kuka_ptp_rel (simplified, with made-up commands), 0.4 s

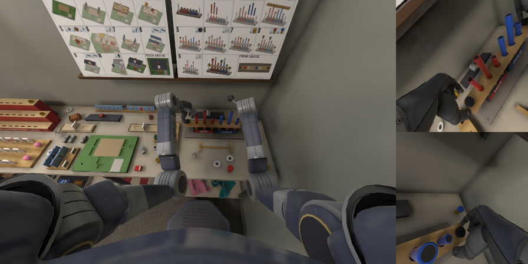R joints 3 30 -10 80 -24 -86 51, 576 -253 109, 0 0 -100, 67 -74 0, 37, tips 10 6 125, 15 73 125, 7 44 72, -10 40 66, -22 40 58. L joints -38 36 41 83 -7 -78 -27, 577 78 134, 0 0 -100, -93 38 0, 26, tips 15 -18 125, 15 -75 126, 7 -44 74, -10 -40 66, -22 -39 59. Torso joints 651. Base. Camera 106 1 699, 56 2 -83, 3 -100 0

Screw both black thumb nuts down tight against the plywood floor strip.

R: PTP_REL {A1 -0.03, A2 0.17, A3 0.06, A4 -0.35, A5 0.06, A6 -0.06, A7 0.13}
R: GRIP(22.0)
R: SET_thumb({thumb_x 4.4, thumb_y 11.8, thumb_z -0.2})
R: SET_index({index_x 0.4, index_y -4.9, index_z -0.4})
R: SET_little({little_x 0.7, little_y -1.1, little_z 0.7})
L: PTP_REL {A1 0.03, A2 0.06, A3 -0.01, A4 -0.18, A5 -0.04, A6 0.09, A7 0.01}
L: GRIP(26.2)
SET_base({forward 0.4, left -0.1, turn_left 0.02})
